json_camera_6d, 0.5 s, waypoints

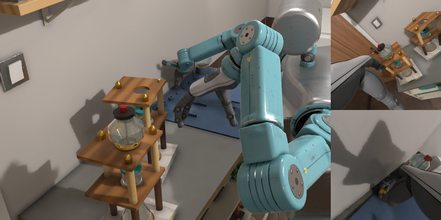R 54 -122 1920, -22 81 54, 23 -49 84, 12, tips 15 32 124, 23 58 125, 7 60 125. L 95 24 908, 6 87 50, 98 3 -17, 96, tips 15 12 123, 21 -106 124, 4 -106 125. Base. Camera 878, -6 -87 -50
{"right": {"position": [0.054, -0.122, 1.920], "rotation": [-0.949, -0.306, 0.081, 0.231, -0.494, 0.838], "gripper": 0.012, "thumb": [0.015, 0.032, 0.124], "index": [0.023, 0.058, 0.125], "middle": [0.007, 0.060, 0.125]}, "left": {"position": [0.095, 0.024, 0.908], "rotation": [0.164, -0.500, 0.850, 0.985, 0.032, -0.171], "gripper": 0.096, "thumb": [0.015, 0.012, 0.123], "index": [0.021, -0.106, 0.124], "middle": [0.004, -0.106, 0.125]}, "base": [0.000, 0.000, 0.000]}

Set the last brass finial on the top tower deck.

{"right": {"position": [0.044, -0.154, 1.842], "rotation": [-0.962, -0.273, 0.019, 0.159, -0.498, 0.852], "gripper": 0.000, "thumb": [0.017, 0.056, 0.114], "index": [0.022, 0.046, 0.121], "middle": [0.006, 0.048, 0.119]}, "left": {"position": [0.095, 0.024, 0.908], "rotation": [0.164, -0.500, 0.850, 0.985, 0.032, -0.171], "gripper": 0.096, "thumb": [0.015, 0.012, 0.123], "index": [0.021, -0.106, 0.124], "middle": [0.004, -0.106, 0.125]}, "base": [0.000, 0.000, 0.000]}
